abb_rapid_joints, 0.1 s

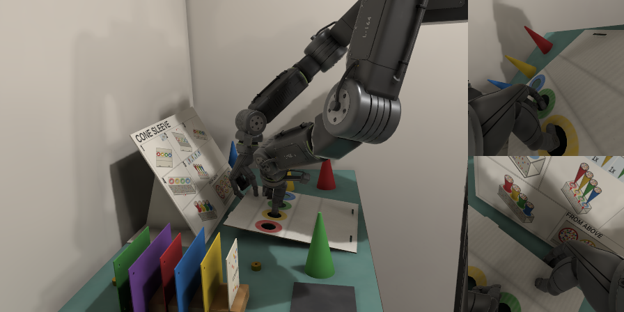R joints 48 9 -96 48 65 -44 45, 460 -23 44, -52 9 -85, 85 15 -50, 16, tips 13 25 104, 20 55 106, 5 53 105, -8 33 55, -18 33 50. L joints 8 16 -47 75 47 -39 -60, 371 19 26, 13 2 -99, -17 98 0, 17, tips 14 -18 91, 16 -58 92, 5 -38 52, -8 -36 47, -18 -35 43. Torso joints 945. Base. Camera 45 951 440, 41 -87 -26, -91 -41 -5
T_ROB_R: MoveAbsJ [48.4,8.6,-95.9,48.1,65.1,-44.4,44.6], vmax, fine, tool0;
T_ROB_R: g_MoveTo 16.4;
T_ROB_R: Set_thumb [12.8,24.9,104.5];
T_ROB_R: Set_index [19.8,55.1,106.0];
T_ROB_R: Set_middle [5.1,52.6,105.5];
T_ROB_R: Set_ring [-8.5,33.5,55.2];
T_ROB_R: Set_little [-17.8,32.5,50.2];
T_ROB_L: MoveAbsJ [8.2,16.0,-46.6,74.9,46.7,-39.4,-60.1], vmax, fine, tool0;
T_ROB_L: g_MoveTo 17.4;
T_ROB_L: Set_thumb [13.9,-18.1,91.2];
T_ROB_L: Set_index [16.1,-58.5,92.0];
T_ROB_L: Set_middle [5.3,-37.7,52.5];
T_ROB_L: Set_ring [-8.1,-35.9,47.4];
T_ROB_L: Set_little [-18.3,-35.1,43.1];
Set_torso [944.8];
Set_base [0.0,0.0,0.0];

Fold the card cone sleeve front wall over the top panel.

T_ROB_R: MoveAbsJ [48.4,8.8,-95.9,48.4,65.0,-44.4,44.7], vmax, fine, tool0;
T_ROB_R: g_MoveTo 10.6;
T_ROB_R: Set_thumb [12.8,28.9,104.5];
T_ROB_R: Set_index [19.7,54.7,105.8];
T_ROB_R: Set_middle [5.1,47.6,105.5];
T_ROB_R: Set_ring [-8.5,33.6,55.1];
T_ROB_R: Set_little [-17.6,32.5,50.0];
T_ROB_L: MoveAbsJ [8.2,16.0,-46.6,74.8,46.7,-39.4,-60.1], vmax, fine, tool0;
T_ROB_L: g_MoveTo 2.0;
T_ROB_L: Set_thumb [15.9,-33.1,85.2];
T_ROB_L: Set_index [17.4,-43.3,84.8];
T_ROB_L: Set_middle [5.3,-37.7,52.4];
T_ROB_L: Set_ring [-8.2,-36.0,47.3];
T_ROB_L: Set_little [-18.1,-35.1,43.0];
Set_base [-0.2,-0.2,0.0];
